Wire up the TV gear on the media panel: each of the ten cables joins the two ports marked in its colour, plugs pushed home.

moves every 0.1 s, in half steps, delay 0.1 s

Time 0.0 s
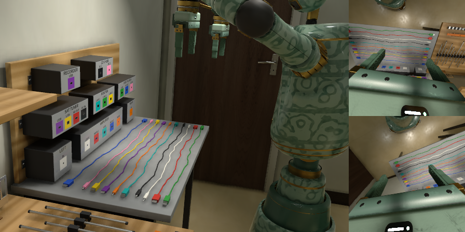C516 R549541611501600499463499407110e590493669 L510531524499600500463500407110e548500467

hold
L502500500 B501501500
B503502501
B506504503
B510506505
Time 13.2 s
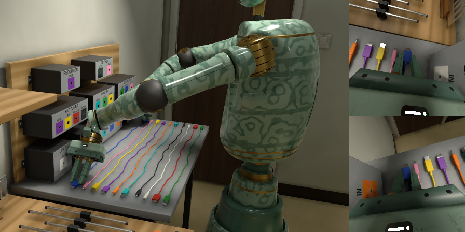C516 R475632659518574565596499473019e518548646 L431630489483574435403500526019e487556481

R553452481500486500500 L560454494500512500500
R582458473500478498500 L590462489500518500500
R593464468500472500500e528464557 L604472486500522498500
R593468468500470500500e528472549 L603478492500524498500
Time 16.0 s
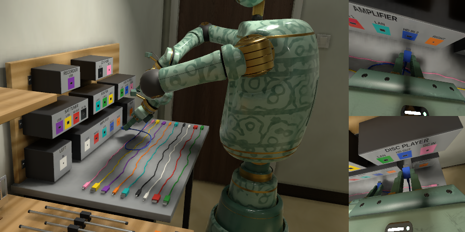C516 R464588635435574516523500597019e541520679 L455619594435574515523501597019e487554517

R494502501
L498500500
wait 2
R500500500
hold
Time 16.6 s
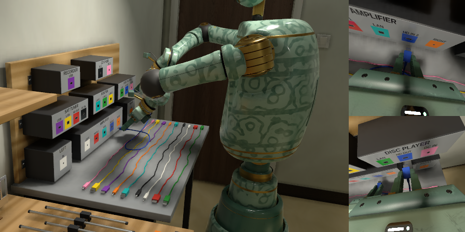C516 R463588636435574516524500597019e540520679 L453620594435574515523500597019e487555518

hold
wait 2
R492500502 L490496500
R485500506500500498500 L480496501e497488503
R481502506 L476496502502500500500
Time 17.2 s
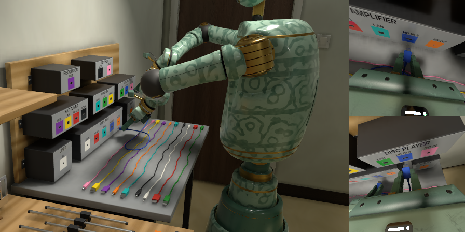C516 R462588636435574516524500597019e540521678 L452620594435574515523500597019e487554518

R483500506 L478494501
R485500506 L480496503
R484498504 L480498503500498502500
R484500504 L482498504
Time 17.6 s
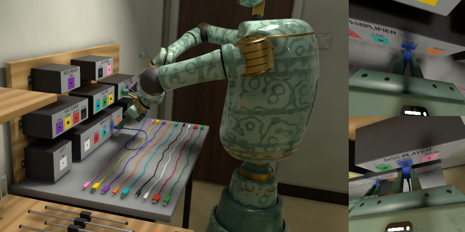C516 R458589638436575516524500597019e539521677 L447619595435574516523500597019e487553519

R484500504 L482498502
R486500503 L482498502
hold
hold
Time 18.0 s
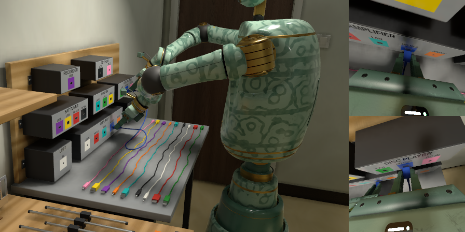C516 R457588638436575515524500597019e538521677 L446619595436575515523499597019e487553520

R482500504 L478498503
R479498505 L472498504
R475500506501500506500 L468498505502500508500
R475500506502498510500 L466500506503500512500
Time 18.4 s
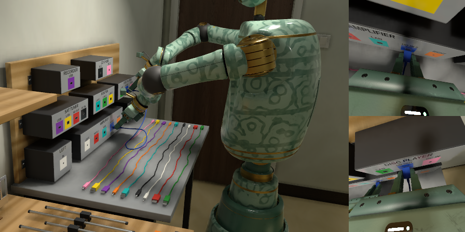C516 R456588638436576516524500597019e537521676 L446619595436576515522499597019e487553520

R477498505501496504500 L468498505501498506500
R477498505501496496500 L473498506500496498500
R477498505501502496500 L474498504500502498500
R476498504500506502500 L476498504500508502500
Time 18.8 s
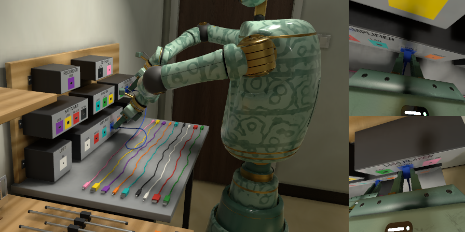C516 R455588638438577515523500597019e537520676 L444619596437576514521499598019e488553521

R484498502501504506500 L484498502501506506500
R492498502502498508500 L492500500500500510500
R498498500 L498498500
R502498500 L502498500
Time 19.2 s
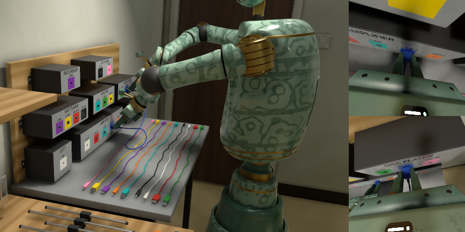C516 R455589638437576516523500597019e537520676 L444619596435575516523500597019e487553520

R502498500 L501498498
hold
hold
hold
hold
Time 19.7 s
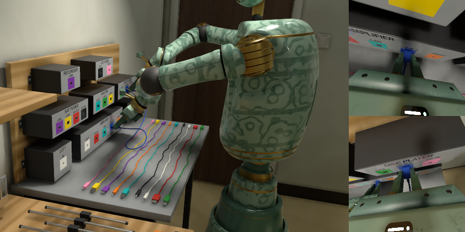C516 R455589638436575516523500597019e537521677 L444619596435574516523500597019e487553519

R506496499
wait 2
R507496496500500500510 L503498497500498500510
hold
R506496499
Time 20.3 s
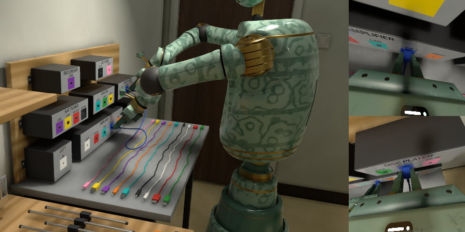C516 R455589638436575516523500597027e538521677 L444619596435574516523499597021e487553519

hold
R502496500 L502496500
R518478496 L518480496
R537460493500502500500 L534460488
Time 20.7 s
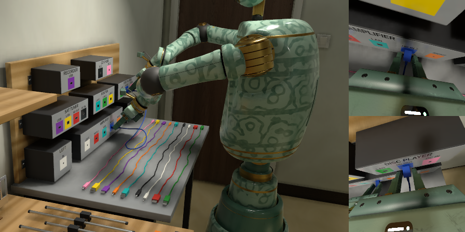C516 R456588638436575516523500597029e538520677 L445619595435574515522499597029e487553519

R556452495500510500500e521464510 L548448468500492500500
R567456499500520500500 L549448447500482500500e484476467
R559480507500530500500 L535470428500472500500
R549506515502536500497 L517492416498464499497
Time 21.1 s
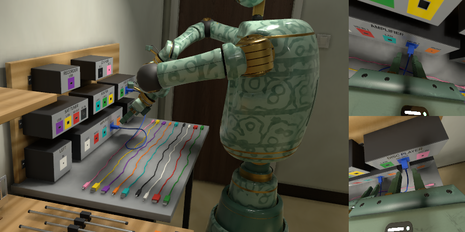C516 R467579637437575520530500595029e543514679 L454609589434574512517499599029e484549513

R541518519502540500500 L508504410498460499500
R539520518500540500500 L505506408498460500500
R541520517500540500500 L508506410500460500500
R543520517502540500500 L510506409500460498500
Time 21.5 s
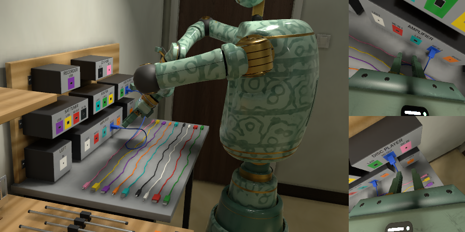C516 R476582640445575536555500583026e540513677 L456609571433574494490499600026e483549505

R541520517502540500500 L508506410498460499500
R541520517500540500497 L509506407498460499500
R543520517500538500500 L510506409498460500497
R543518517500538500500 L510506409498460500500
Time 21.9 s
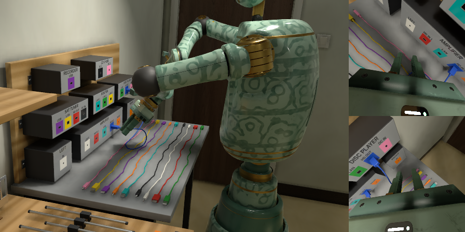C516 R485586644458575551577500564023e535512673 L457610551438575476462499593026e483549496

R543518517500540500500 L510506409498460500500
R543520517500540500500 L512504409498460499500
R544520514502538500500e484504483 L512504409500460498500
R544520512500538500497e490512494 L512504411500460500500
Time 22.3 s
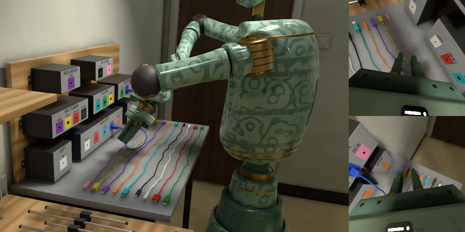C516 R495591647474575561592500539023e532511669 L459611533447574459438499578023e483547487

R544520514500540500500e493510496 L512506411498460500500
R544522514500540500500e493514496 L513506413498460499497
R534530506500538500500e488522493 L511504413500460498500
R524544498500538500500e480534484 L513506413500460500500
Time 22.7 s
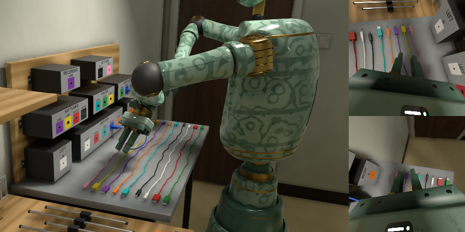C516 R504595650493574566599500511020e530513668 L462612514461575446418500557020e485544477

R505562485500536500500e468548470 L511504417498462500500
R490576476500532500500e461562458 L513504423498466500500
R484570475500524500500e469556462 L510502438500472500500
R487550480498516500500 L506500457500480500500
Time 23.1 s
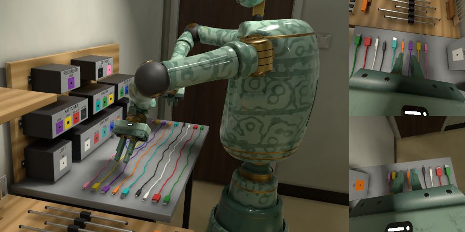C516 R506608648511574566599500484020e523523662 L464614496478575437405500533020e488542466

R493526489499508502500 L505500478
L503500493498496499500
hold
R500498500 L500498502500500500500
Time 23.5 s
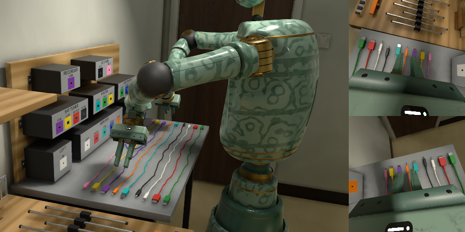C516 R504615645516574565597500476020e521529658 L465614490484574435403500523020e489541463

hold
hold
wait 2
R500500500
R498500500
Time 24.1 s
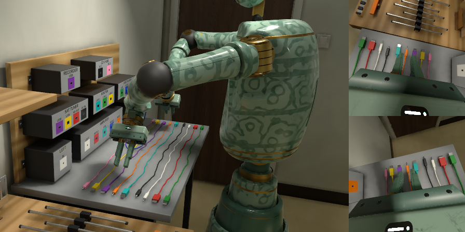C516 R504615645516574565597500477020e521529658 L465614490485574435403500523020e489541463

hold
hold
hold
R502514510 L498516490
R503532520500502500500e511532514 L495532481500500500497
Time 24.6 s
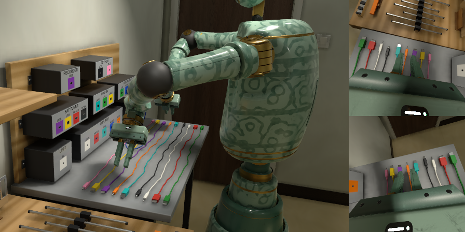C516 R503615645516574565597500477020e521529658 L465614490485574435403500523020e489541463

R504546528e517548519 L492544473
R505550530500502500500 L491550471
R505548523 L492548475
R504540516 L496540482
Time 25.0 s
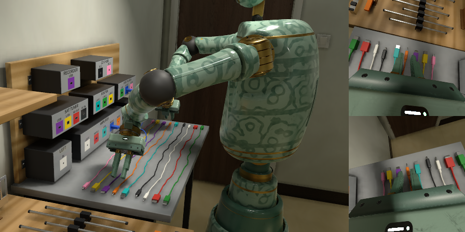C516 R504624650517574565597500475020e524537661 L463623485485574435403501523020e492547461

R502532510 L498530490
R501524506 L501524494
R500512502
R502504500 L502504500
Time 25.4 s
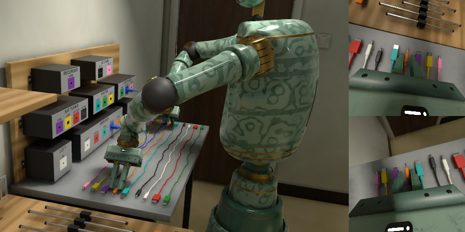C516 R504631653517574565597500475020e525543661 L462630482485574435403500523017e493551461

hold
R502504500498500500480 L500502500500500500483
hold
hold
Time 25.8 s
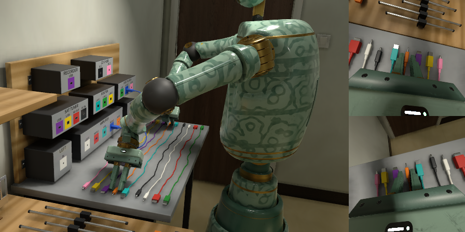C516 R505631653517574565597499475010e525543661 L462630482484574435403500523009e493551462

hold
hold
hold
R507482496e511498514 L514480499
R522460491e516486523 L533458499
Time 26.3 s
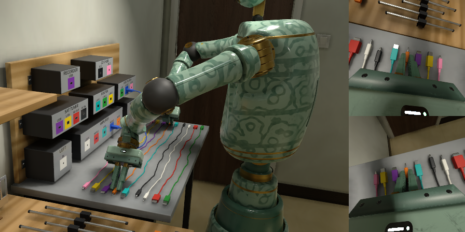C516 R505631653517574565597500475009e525543661 L462630482484574435403500523009e493551462

R549448482500496500500 L561448496
R574446475502492500500 L590454489
R586450472502492500500 L601460485
R590454471500492498500 L604464488500500498500
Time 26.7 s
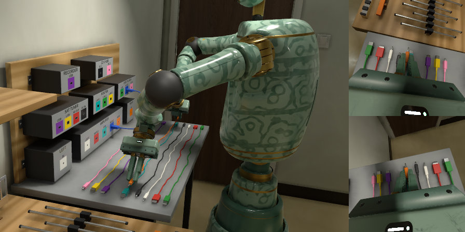C516 R516621648513574565598501479009e527537666 L477620481483575436403499524009e495545455

R588452471500488498500 L598466508500506498500
R574450474501482498500 L581468532498514499500
R528454489501474498500e491470490 L538478565498524499500
R480460503501468498500e505478505 L496490596500534498500
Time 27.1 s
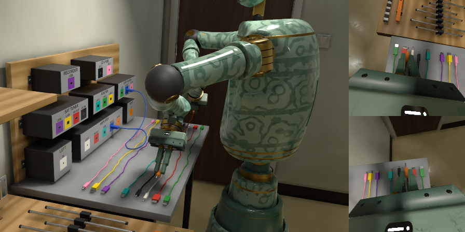C516 R532610642506575566600500491009e525529665 L496614485479575437405500532009e495541454

R449466512502464500500 L473496611500538500500
R440468514502464500500 L469496612500540500500
R437470513502464500500 L471496612502540500500
R437470511500462502500 L471498614502538500500
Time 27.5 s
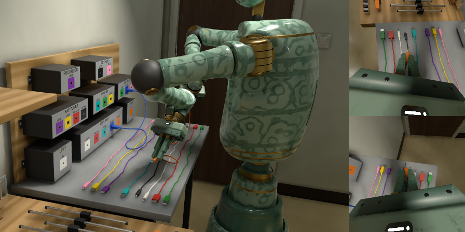C516 R522603645489574566599499517009e528524668 L490613508462574445418501557009e484542476

R437470511500462502500 L469498614502538501500e487506587
R437470513500462500500 L469496614502540501500
R437472513500462500500 L471496614502540500500
R439476510500462502500 L471498614502540500500e503514565
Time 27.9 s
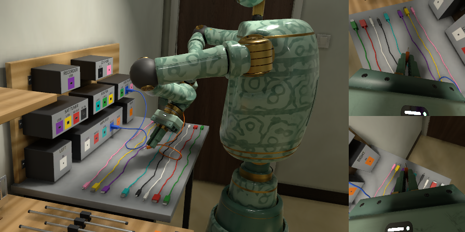C516 R508597647471575560590499544009e536523676 L484612532448574458437500578009e481543495

R442486507500464502500 L471498614502540500500
R446496506500464500500 L471496614502540501500
R450508506500462500500 L471496614502540501500
R452518505498462500500 L472498615502540501500
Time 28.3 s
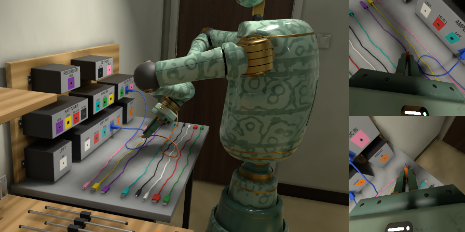C516 R496595650456574551575499566009e545526682 L478611557439574474461501592009e483548508

R455532502498462500500 L472498615502540501500
R459542501500462500500 L473496615502540500500e522532540
R463552500500462500500 L473498613502542500500e520522543
R465556500498462500500 L473500613502542501500
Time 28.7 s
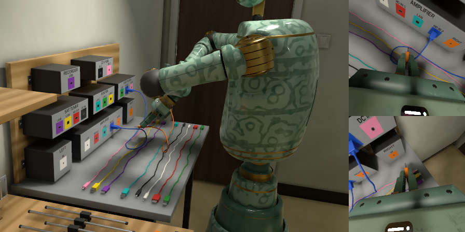C516 R486602651444574537554499584009e550530685 L473611582434575492489501599009e487555518

R465560500498462500500 L471510612502540501500
R461560501498464500500 L469520606502538501500
R453552503498470500500 L460528583502532501500
R449542504498480499500 L450528559502522501500
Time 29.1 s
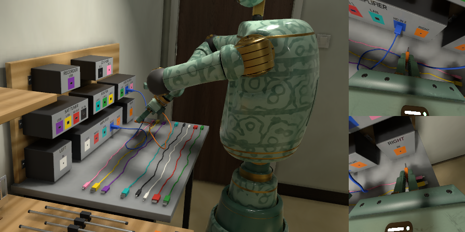C516 R477614652436574521530499595009e552534686 L467614605434575510516501599009e492555529

R456530504498490499500 L452522534502512500500
R466518504500496500500 L460514515
R478510503 L472508504
R486504501 L482506500
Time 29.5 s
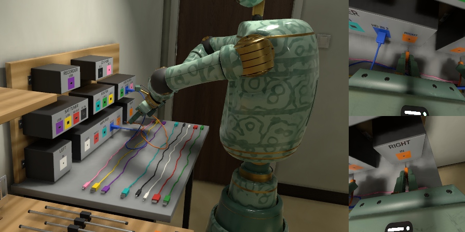C516 R468620653435574516524500597009e548536683 L457618612435575515524500597009e494555534

R494502501 L489502498
hold
hold
hold
hold
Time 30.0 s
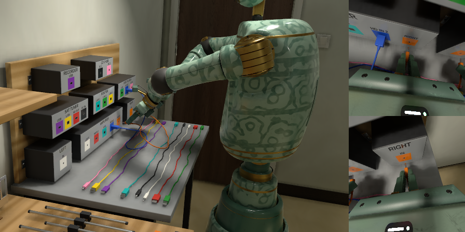C516 R467620654435574516524500597009e546537682 L455619612435575516524500597009e495556535

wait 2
R490498502 L492500502500498502500
R480496503500500498500 L482500504503498503500
R478498503 L479500505502498501500
R481498505 L481498505
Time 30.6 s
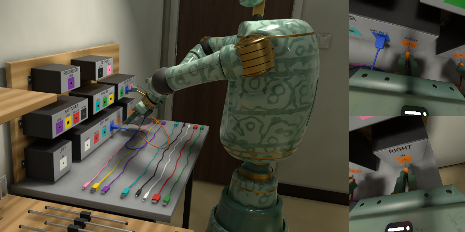C516 R465620654435574516524500597009e545536681 L454619612434574515523500597009e495556536

R482498504 L482498504
R482498504 L482498504
hold
R494500501
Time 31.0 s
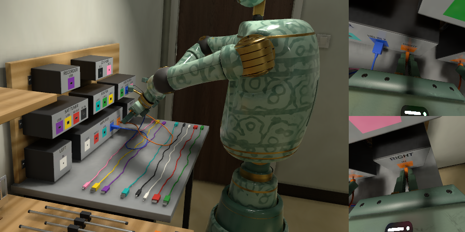C516 R461620655436575516524500597009e543536680 L450619613435574515522500597009e496555537

L494500499
hold
R494500501
R486500503 L486500503
R478498503 L477500505
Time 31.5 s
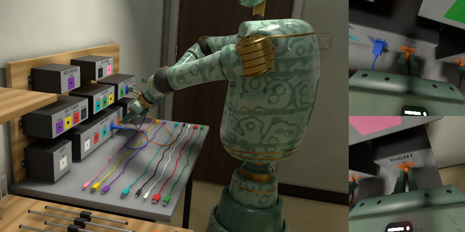C516 R461620655436575516524500597009e542536680 L450619614435574515522499597009e496555537

R474500504501498504500 L473500506501500506500
R472500504502498508500 L471502507502500510500
R477500505500496502500 L475500506501498504500
R475498506499494496500 L475500506500496498500
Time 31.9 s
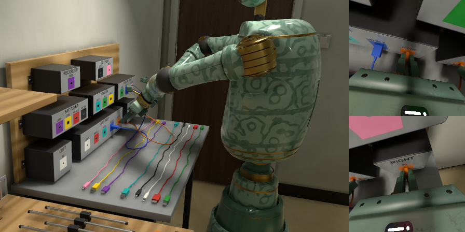C516 R460620655435575516523500597009e541536679 L448619614434574514521500598009e498555539

R474498504500502498500 L475500506502504500500
R476498504500508502500 L476500504502510501500
R484500502499504506500 L484500502503506505500
R492500500500498508500 L492500502504500507500
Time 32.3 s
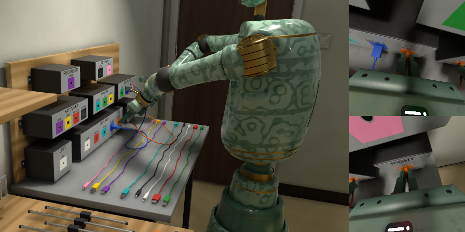C516 R460620655438577516525499597009e540534678 L448619614437576515523500597009e497555539

R498500500 L498500500502498508500
R502498500 L502500500
R501498498 L502500500500500502500
hold
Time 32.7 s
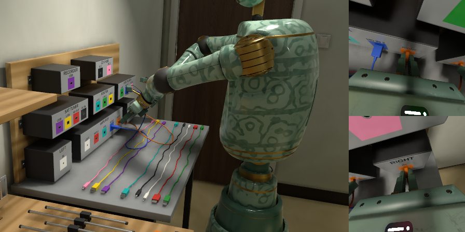C516 R460620656436575516524500597009e542536680 L448619614434574515522500598009e496556538

hold
hold
R501498498500498500510 L502500500500500500510
hold
hold
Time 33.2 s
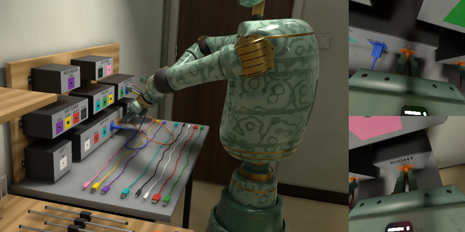C516 R460620655436575516524500597011e542536680 L448619614434574515522500597019e497556538

hold
R504496499 L504496499
R518480498 L518478496e485486489
R536460496500502500500 L536460487500498500500e477478479
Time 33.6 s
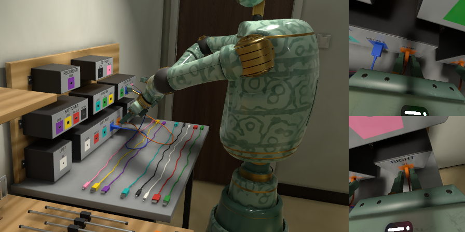C516 R460620655436575515523500597019e542536680 L449619614434574515522500597019e497556538

R554448504500510500500 L552450469500490500500
R566448518500520500500 L560450451500482500500
R560468535500528500500 L551468435500472500500
R546490549500536500500 L536490426500464498500
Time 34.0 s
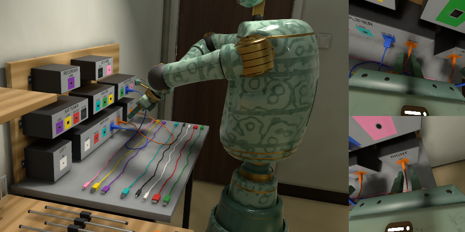C516 R471610656437575520530500595019e551531685 L459610608433573512516499599019e491552532

R540502556500538500500e518500508 L528504419498460499500
R539504554502538500497 L528506419498458500500
R541504554502540500500 L530504419498458500500
R541504552500540500500 L530504419498458499500
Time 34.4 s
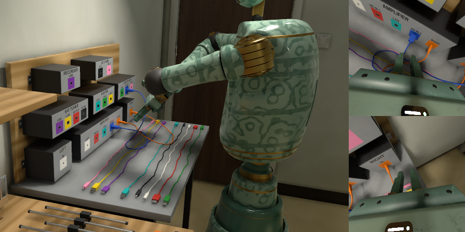C516 R480609667444575536554500584016e556531688 L466609592433574493489499599019e490555526

R544504547500538500500 L531506421500460498500e491498479
R548504540502538500500 L532506419500460500500e488482482
R550502531502538501500 L532504419498458500500e481456490
R554504522500540502500 L532504419498458499500e479444497
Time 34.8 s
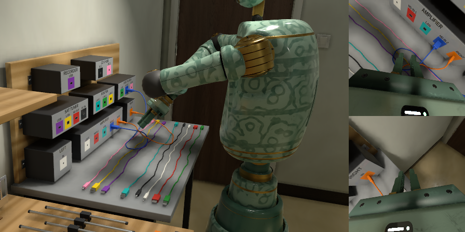C516 R490610677457575550576500565016e559532689 L472610575438574475462499592019e488555520

R558506513500540500500 L532504419498458499500e482450494
R561506506500538500500 L533504420498458499500
R566506499500538500500 L535504420498458499500
R567506495502538500500 L537504422498458499497
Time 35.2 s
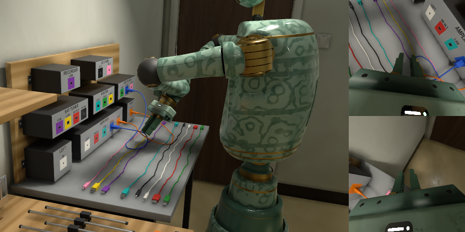C516 R502612680472574561591501541016e561533689 L479612558448574458436499577019e484545518

R566506493501538498500 L535504422500458500500
R566508493500538498500e491500496 L535504422500458500500e490482465
R568508490500538500500 L535504422498460499500e491488461
R568506490500540500500 L536504424498460499500e492490459
